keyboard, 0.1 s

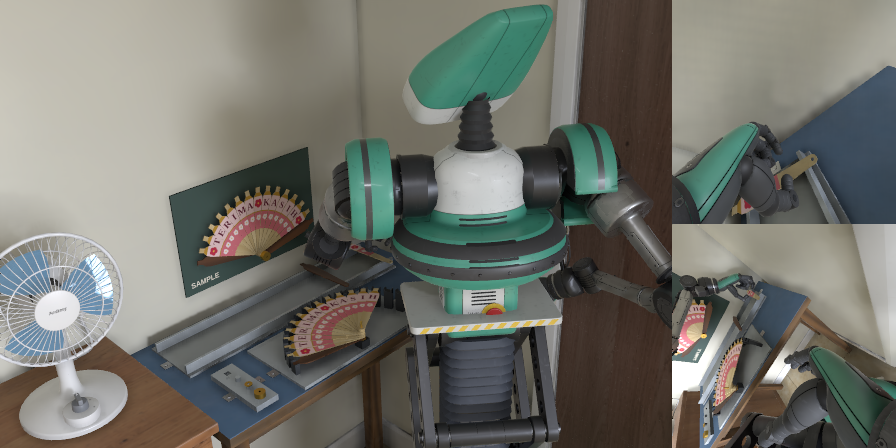R 311 907 1487, -95 23 -20, -5 53 85, 96, tips 15 -12 123, 21 106 124, 4 106 125, -13 107 122, -28 104 102. L 71 963 1892, 1 100 -2, -74 -1 -68, 18, tips 16 -24 106, 17 -70 107, 7 -44 74, -10 -40 66, -21 -39 59. Base. Camera 1015, -2 42 91, 100 6 0

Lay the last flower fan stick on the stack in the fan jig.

L> a4 f4 w4
